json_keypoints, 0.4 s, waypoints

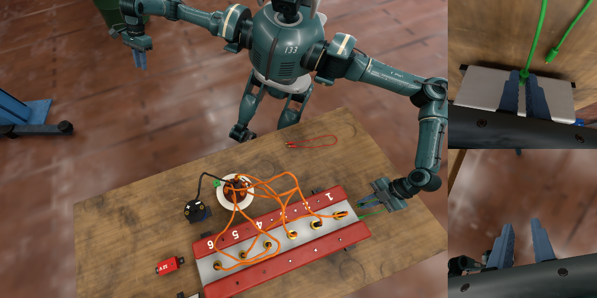R 389 -471 1099, 38 1 -92, 0 -100 -1, 23. L 411 544 866, 42 -34 -84, 66 75 3, 10. Base. Camera 784 215 1711, -34 -27 -90, -51 86 -7
{"right": {"points": [342.8, -471.7, 1210.3, 388.6, -449.2, 1099.5, 388.5, -492.4, 1099.1]}, "left": {"points": [361.0, 584.3, 966.9, 421.0, 555.1, 866.0, 400.8, 532.3, 865.2]}, "base": [0.0, 0.0, 0.000]}

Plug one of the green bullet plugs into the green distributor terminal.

{"right": {"points": [342.8, -471.7, 1210.4, 388.6, -449.2, 1099.7, 388.5, -492.4, 1099.2]}, "left": {"points": [331.8, 564.8, 1056.7, 389.7, 538.6, 954.4, 373.8, 526.2, 950.6]}}
